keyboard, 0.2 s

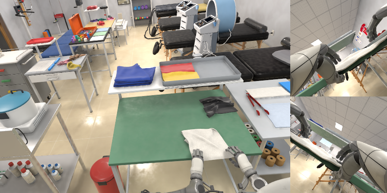R 428 1026 754, -23 53 81, -14 -85 52, 47, tips 13 18 134, 25 81 135, 7 82 135, -11 82 131. L 237 1026 750, 19 53 83, -12 85 -52, 47, tips 13 -19 134, 25 -83 136, 6 -81 135, -11 -82 131. Base. Camera 1028, -6 57 82, 99 10 0

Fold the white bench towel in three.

R> r1 s1 x8 thumb 0 2 0 index 0 -3 0 middle 0 -3 0 ring 0 -3 0 L> r1 s1 x7 thumb 0 -2 1 index 0 4 0 middle 0 3 0 ring 0 3 0
